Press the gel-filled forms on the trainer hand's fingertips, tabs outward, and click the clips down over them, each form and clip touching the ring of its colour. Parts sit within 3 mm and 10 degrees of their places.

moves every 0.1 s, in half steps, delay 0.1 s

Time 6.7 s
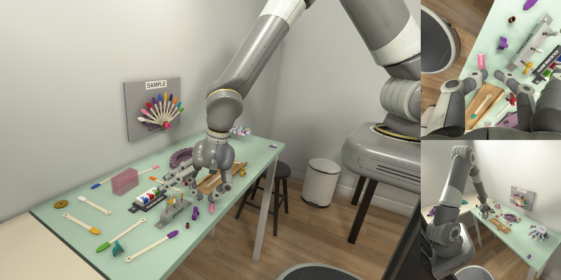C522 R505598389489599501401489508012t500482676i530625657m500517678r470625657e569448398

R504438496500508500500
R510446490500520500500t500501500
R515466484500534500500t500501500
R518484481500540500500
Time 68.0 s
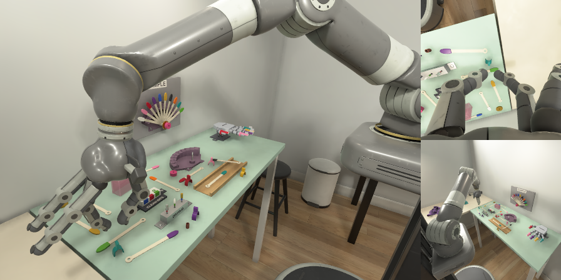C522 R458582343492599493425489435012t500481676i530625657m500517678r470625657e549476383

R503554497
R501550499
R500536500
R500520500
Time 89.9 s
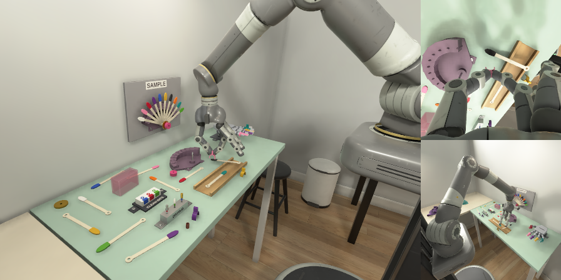C522 R510586450511599498598489481000t500489675i530607671m500511677r470609669e557462393

R543416556499460499500i500496502r500492505
R559442577500446497500i500495503r500493504
R571470591500438494500
R572490595500434494500i500495502r500498501
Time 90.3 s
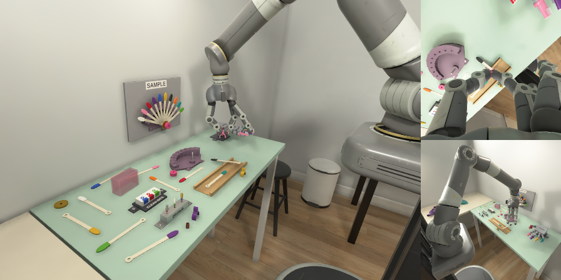C522 R521570464512599502598488515000t500489675i530603673m500511677r470600674e567450399

R574500596501432496500
R575500595501432499500
R575500592501434499500i500496502r500499500
R565500582503442497500
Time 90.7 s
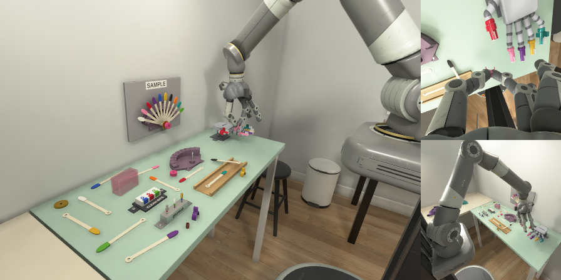C522 R537570486511599509577486562000t500489675i530599674m500511677r470599675e575445411

R552500567503452497500
R533498540503468500500i500498501r500497501
R517498519501486501500
R504500507500496500500
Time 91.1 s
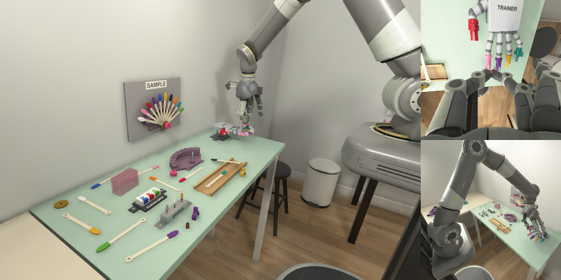C522 R547570498509599513554484583000t500489675i530595676m500511677r470597675e581443420

R500500503
R500500500501500499500
hold
R499502499
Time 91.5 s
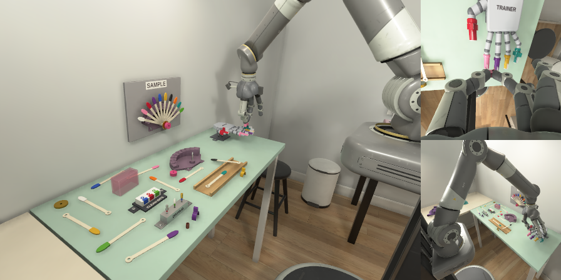C522 R547570499509599514553483583000t500489675i530595676m500511677r470595676e581443421

R492516503
R487532504
R489542506500502500500
R492542503
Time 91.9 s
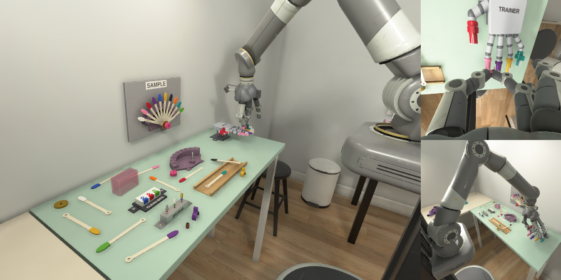C522 R546575499509599514553483583000t500489675i530595676m500511677r470595676e579445422

R497534500
R500522500
R500514500
R499510501
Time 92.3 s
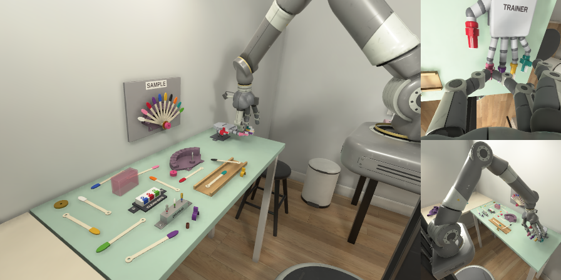C522 R545581500509599514553483583000t500489675i530595676m500511677r470595676e575449424

R499516501
R499520501
R499522501
R499524501
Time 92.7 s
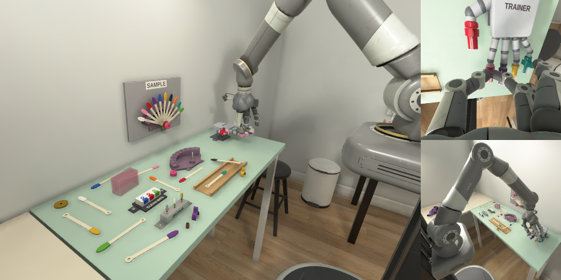C522 R545583500509599514554483583000t500490674i530595676m500511676r470595676e574450425

hold
hold
hold
R500506503t500511495m500480491
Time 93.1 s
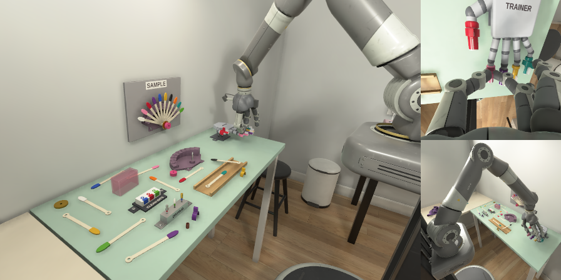C522 R545583499509599514554483583000t500491673i530595676m500512677r470595676e574450425

R500494503t500499500m500499500
R500494503t500499500m500501500
Rt500499500m500501500
hold
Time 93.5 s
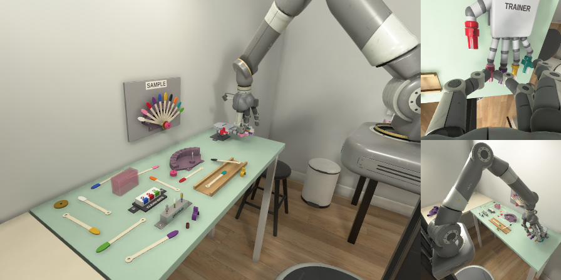C522 R545583500509599514554483583003t500488674i530595676m500514678r470595676e575450425

R500496500t500500499m500500499
R500484500
R501470499
R500450492m500499500
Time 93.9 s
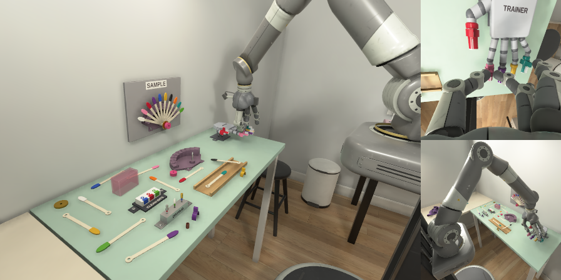C522 R545580500509599514553483583004t500488673i530595676m500515677r470595676e575449424

R498442479t500497501i500512493m500501501r500512494
R495460448499502501500t500495502i500517491r500519489
R494486417t500495502i500520487m500502501r500520488
R491498391497502500500t500496502i500516489r500516489
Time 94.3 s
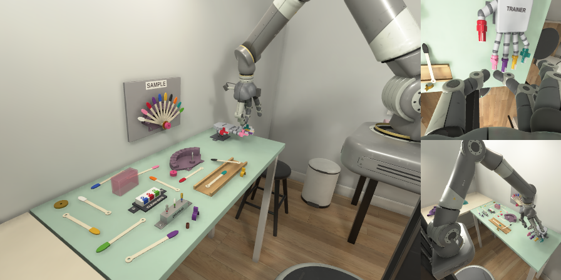C522 R544571491508599514554484582007t500485674i530608670m500515677r470608669e581442418

R489500376497502500500t500497501i500513490r500512491
R491500371497502500500i500509493r500508493
R491502371496504501500t500498501i500506495r500505496
R489506373
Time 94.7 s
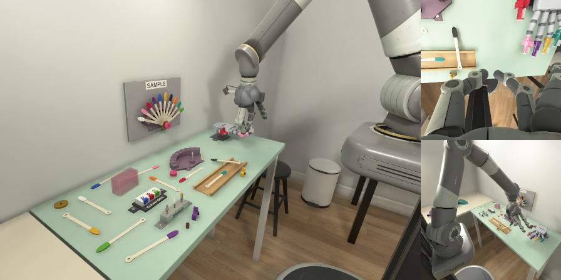C522 R542570464507599512556486582011t500482675i530622659m500516678r470622659e587436405

R491516374497502500500
R491536386496502501500
R493552407
R496546441497502500500
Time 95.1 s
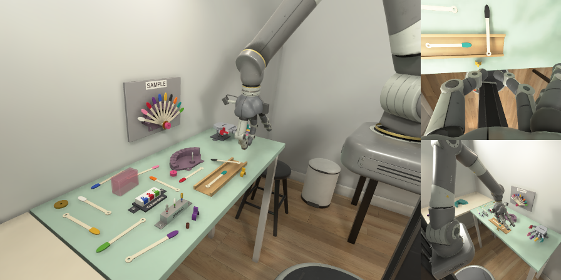C522 R540576437506599510558488581012t500481676i530624657m500516678r470624657e590433394

R497528469
R500512489
hold
hold
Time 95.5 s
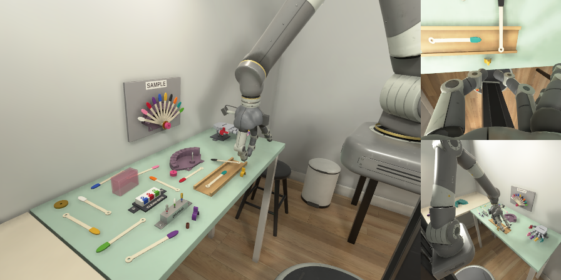C522 R539582431507599510558488580012t500481676i530624657m500516678r470624657e586436391

hold
R497522503500502500500
R493546504
R493556504500502500500
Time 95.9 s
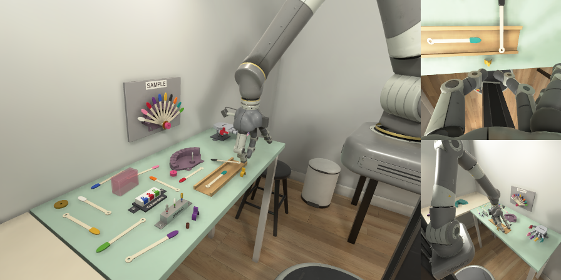C522 R539585431507599510559488580012t500481676i530624657m500516678r470624657e585437392

R497552503
R501536501
R500520500
R500508500
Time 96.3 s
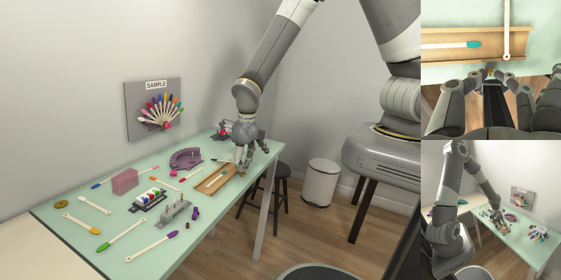C522 R538595432507599509559488580012t500481676i530624657m500516678r470624657e576443393

hold
hold
Rt500505500m500496500
hold
Rt500506500m500495500
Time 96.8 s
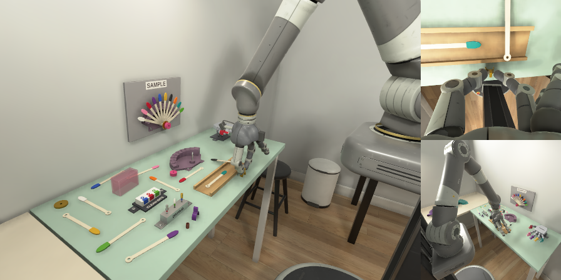C522 R538596432507599509559488580011t500481676i530624657m500516678r470624657e575443393

Rt500506500m500495500
Rt500503500m500499500
Rt500509496i500497502m500486494r500499501
Rt500518491i500493506m500472485r500495504
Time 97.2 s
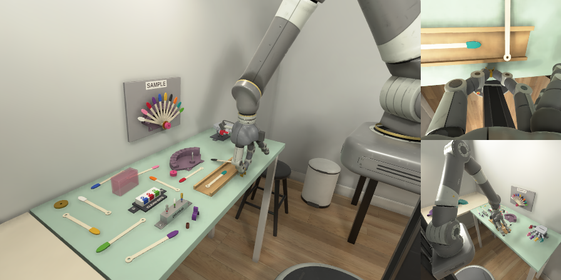C522 R538595432507599509559488580003t500486677i530624657m500513679r470624657e575443393

Rt500525486i500493506m500462476r500491507
R500498500i500492506m500463477r500492507
R500486500t500524487i500492506m500462477r500492506
R500470500i500492506r500492506
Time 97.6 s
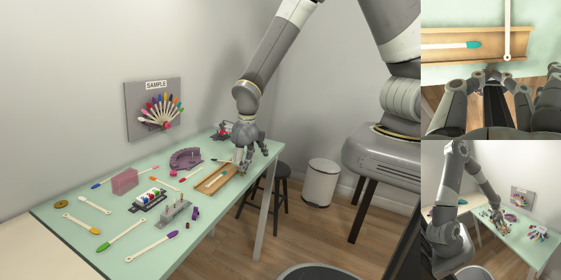C522 R538595432507599509559488580000t500488675i530617663m500511677r470617663e575443393

R502438507i500492505r500492505
R506412520i500492505r500492505
R512406551i500492505r500492505
R518416582499498499500i500492505r500492504
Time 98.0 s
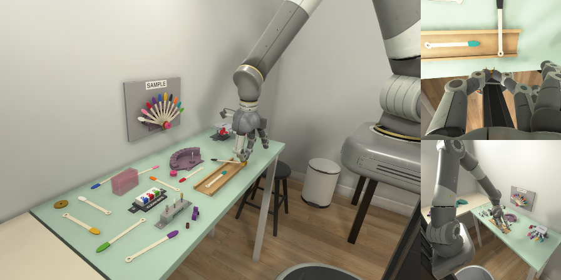C522 R538582434506599509559489580000t500489675i530607670m500511677r470608670e585436392

R523446608499496499500i500492504r500494503
R528478624
R529494628501498499500i500496502r500495502
R529498625501496499500i500497501
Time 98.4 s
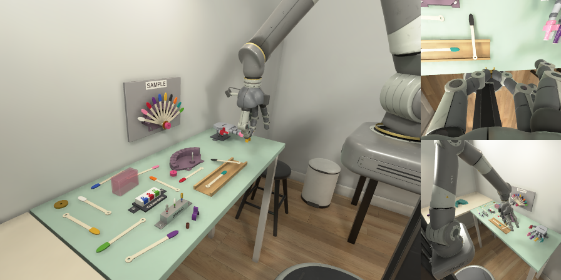C522 R543570452506599509558489581000t500489675i530599675m500511677r470600674e591433401

R529500625500496500500
R529500625500496500500
R529500625
R528500624503498500500
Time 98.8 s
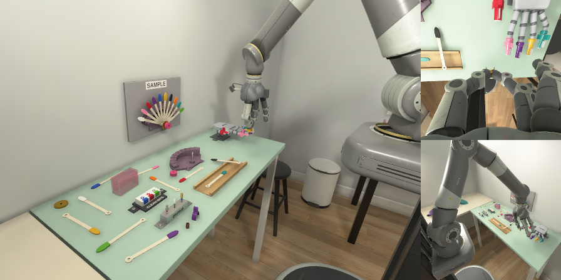C522 R550570484507599508555489583000t500489675i530595676m500511677r470596676e587438415

R526500611503496500500
R521500590
R512500559
R506500528501500501500
